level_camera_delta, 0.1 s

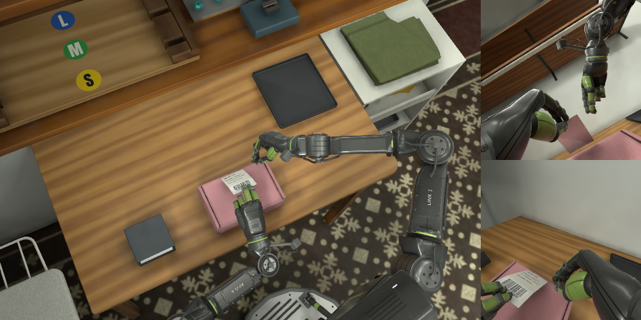R 139 1369 552, -40 87 -29, -58 0 81, 0, tips 15 42 124, 24 50 126, 6 50 124, -10 41 61, -22 40 55. L 107 1362 452, -24 41 88, 18 91 -37, 0, tips 15 -41 123, 23 -52 125, 6 -52 125, -10 -43 56, -22 -42 51. Base. Camera 1526, 6 93 37, 100 -6 0

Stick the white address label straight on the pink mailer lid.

R500500501t500502499i499498499m500499500r500500500l500500500 L499500500t501489496i499505498m500505497r500501500l500500500 B500500500
